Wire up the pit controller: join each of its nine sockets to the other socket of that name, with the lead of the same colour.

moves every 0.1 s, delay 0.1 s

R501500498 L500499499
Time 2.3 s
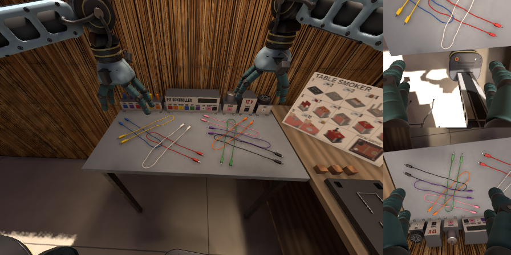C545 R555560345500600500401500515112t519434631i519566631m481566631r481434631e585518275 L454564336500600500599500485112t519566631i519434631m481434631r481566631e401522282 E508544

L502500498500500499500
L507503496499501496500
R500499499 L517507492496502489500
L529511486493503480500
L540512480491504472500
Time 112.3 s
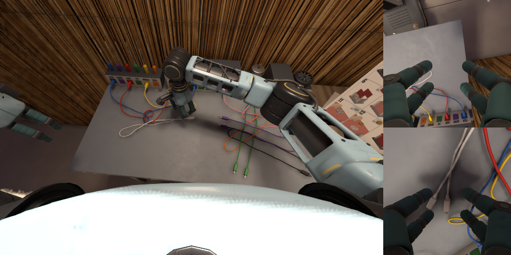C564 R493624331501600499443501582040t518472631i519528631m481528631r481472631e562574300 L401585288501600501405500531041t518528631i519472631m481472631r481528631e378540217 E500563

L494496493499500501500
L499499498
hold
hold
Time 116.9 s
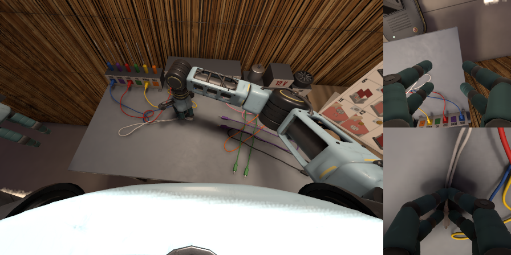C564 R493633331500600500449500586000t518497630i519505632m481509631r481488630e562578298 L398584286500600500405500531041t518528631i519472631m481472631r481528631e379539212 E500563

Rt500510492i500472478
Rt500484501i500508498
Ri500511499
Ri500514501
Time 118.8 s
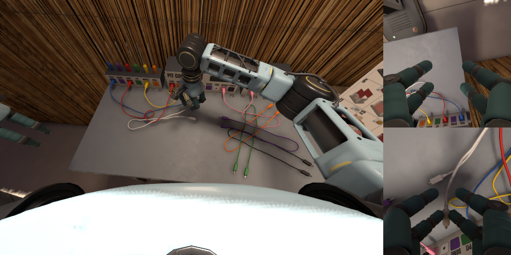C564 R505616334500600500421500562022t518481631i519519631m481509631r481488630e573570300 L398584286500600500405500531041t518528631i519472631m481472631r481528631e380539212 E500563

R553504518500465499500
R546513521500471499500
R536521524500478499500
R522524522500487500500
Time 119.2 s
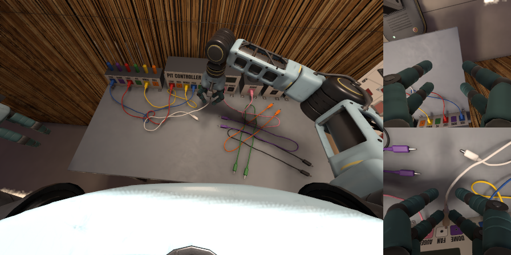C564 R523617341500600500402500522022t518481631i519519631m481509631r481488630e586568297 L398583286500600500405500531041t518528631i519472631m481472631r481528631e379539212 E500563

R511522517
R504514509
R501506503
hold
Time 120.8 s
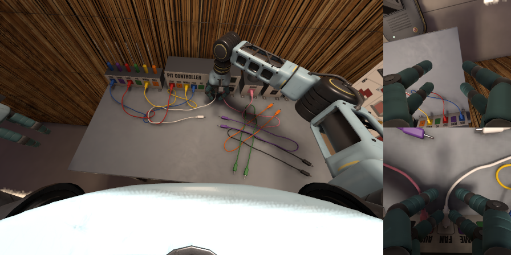C564 R530626352500600497400500508022t518481631i519519631m481509631r481488630e582569298 L398583286500600500405500531041t518528631i519472631m481472631r481528631e379539212 E500563

hold
hold
R501500502
R501500503
R502499506
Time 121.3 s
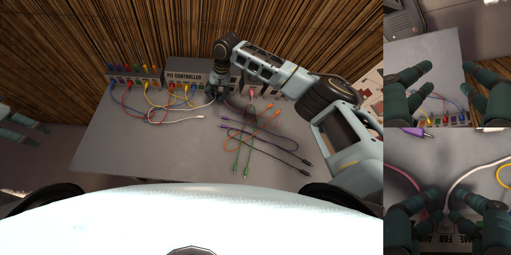C564 R530626353500600498400500508022t518481631i519519631m481509631r481488630e582569298 L398584286500600500405500531041t518528631i519472631m481472631r481528631e379539212 E500563

R502499508
R502500509
R502500509
R502500509
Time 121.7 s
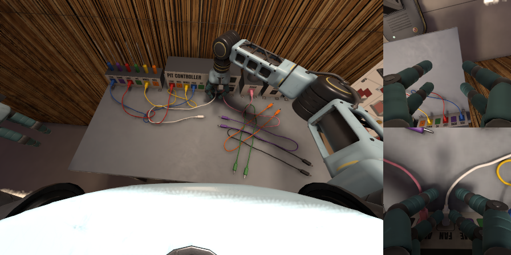C564 R530626355500600497400500508022t518481631i519519631m481509631r481488630e581569299 L398584286500600501405500531041t518528631i519472631m481472631r481528631e379539213 E500563

R502500508
R502500505
R501500502
R501500499
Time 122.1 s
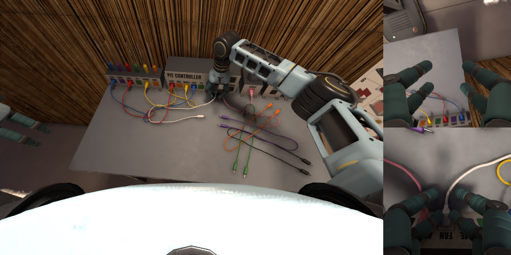C563 R530626355500600497400500508022t518481631i519519631m481509631r481488630e580569300 L398583286500600501405500531041t518528631i519472631m481472631r481528631e379539213 E500563

R501500498
R501500498
hold
hold
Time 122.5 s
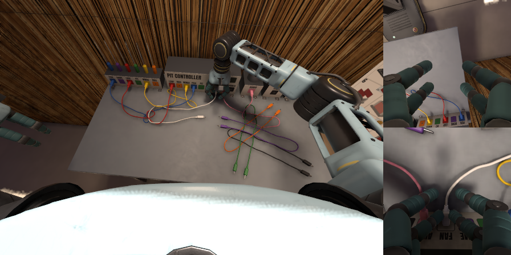C564 R530626354500600498400500508022t518481631i519519631m481509631r481488630e581569298 L398584286500600500405500531041t518528631i519472631m481472631r481528631e379539212 E500563

Rm500459464r500541467
R501499499m500483491r500517492
R501498499t500499500i500501500m500501500r500499500
R500496498t500496500i500504500m500503500r500497500
R500488497t500494500i500506500m500504500r500495500e502491502
R499478494500502500500t500491500i500509500m500519499r500486500e504488502
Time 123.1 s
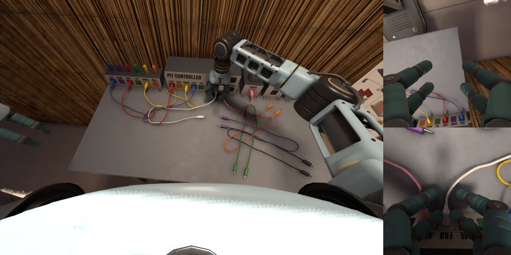C564 R530625353500600498400500508024t518480631i519520631m481512631r481485631e582569298 L398584286500600500405500531041t518528631i519472631m481472631r481528631e379539212 E500563

R492473487501513500500t500494500i500506500m500517500
R484475479501526500500t500497500m500512500
R478483475500536500500r500496500
R477493474500540500500
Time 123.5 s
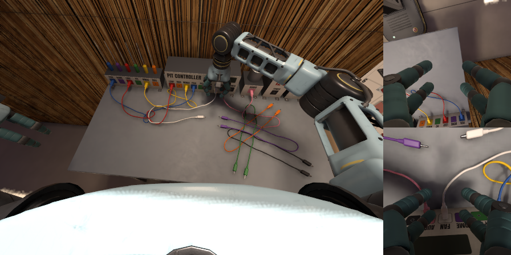C564 R527617349500600499403500523040t518472631i519528632m481527631r481473631e583566298 L398584286500600500405500531041t518528631i519472631m481472631r481528631e379539212 E500563

R477500476500542500500
R479503476500542500500
R479506477500542500500
R479508477500543500500
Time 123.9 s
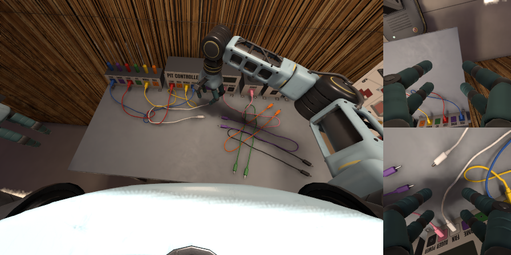C564 R518616341500600499427500568040t518472631i519528632m481528631r481472631e581569298 L398584286500600500405500531041t518528631i519472631m481472631r481528631e379539212 E500563

R479511477500542500500
R479513477500539500500e487512499
R481513479500532500500
R484512482500524500500
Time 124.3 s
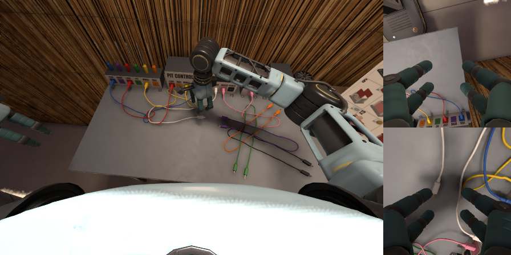C564 R510620333500600500471500596040t518472631i519528632m481528631r481472631e577574297 L398584286500600500405500531041t518528631i519472631m481472631r481528631e379539212 E500563

R490508489500515500500
hold
hold
hold
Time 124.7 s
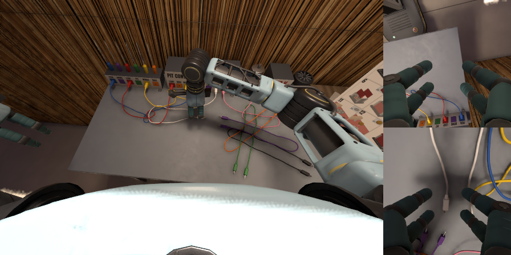C564 R505623328500600500494500600040t518472631i519528632m481528631r481472631e575577297 L398584286500600500405500531041t518528631i519472631m481472631r481528631e379539212 E500563

R502509498500503501500t500505500i500494500m500495500r500504501
R501518498500507500500
R501523498500507500500t500505500i500494500m500495500r500505500
R501521498500505500500t500505500i500494500m500495500r500506500
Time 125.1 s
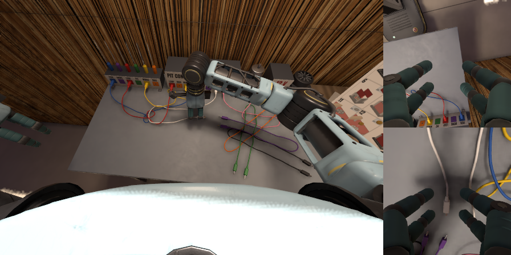C564 R505626328500600499497501600033t518475631i519524632m481525631r481474631e575578296 L398584286500600500405500531041t518528631i519472631m481472631r481528631e379539212 E500563

R501515499t500505500i500494500m500495500r500506500
R501509498t500506500i500494500m500495500r500506500
R501504499t500506500i500494500m500495500r500506500
Rt500505500i500494500m500495500r500506500
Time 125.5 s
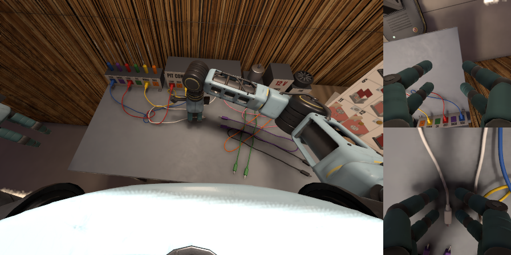C564 R505632328500600499502501600020t518481631i519518632m481519631r481481631e574581295 L398584286500600500405500531041t518528631i519472631m481472631r481528631e379539212 E500563

Rt500506500i500494500m500495500r500506500
Rt500506500i500494500m500495500r500506500
Rt500506500i500494500m500495500r500506500
Rt500506500i500494500m500499500r500501500
